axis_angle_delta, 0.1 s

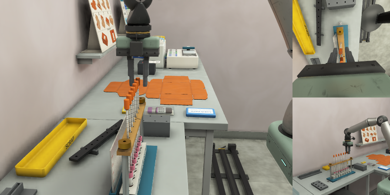R 549 99 238, 0 0 -100, -100 0 0, 26. Camera 451 895 442, 9 -95 -30, -100 -9 0

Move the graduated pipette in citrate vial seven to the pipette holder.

position: 0.0 0.0 0.0; gripper: 1.0
